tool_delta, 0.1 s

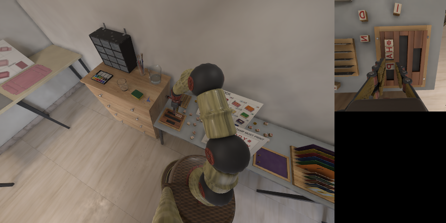R 73 875 511, 1 100 -2, -42 -1 -91, 25. Base. Camera 956, 0 86 50, 100 0 0

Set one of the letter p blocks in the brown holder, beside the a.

R498498512500499503495
